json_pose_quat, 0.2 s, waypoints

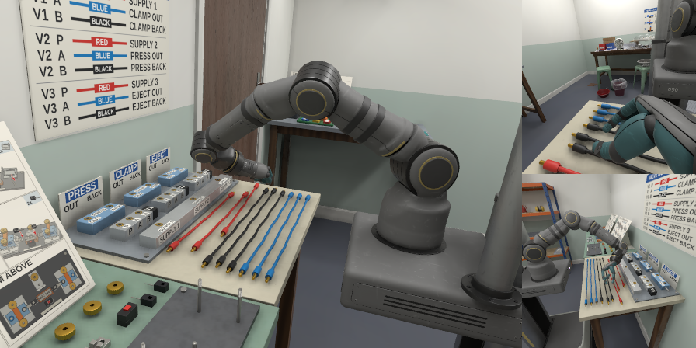R 434 -168 60, 2 -77 -64, -100 -1 -2, 10, tips 13 24 105, 13 55 105, 5 37 63. Base. Camera 173 791 402, 25 -92 -31, -96 -29 7
{"arm": {"position": [0.434, -0.168, 0.060], "rotation": [0.292, 0.640, -0.641, 0.308], "gripper": 0.010, "thumb": [0.013, 0.024, 0.105], "index": [0.013, 0.055, 0.105], "middle": [0.005, 0.037, 0.063]}, "base": [0.000, 0.000, 0.000]}

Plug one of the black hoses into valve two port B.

{"arm": {"position": [0.435, -0.189, 0.028], "rotation": [0.312, 0.646, -0.635, 0.288], "gripper": 0.009, "index": [0.012, 0.055, 0.105]}}
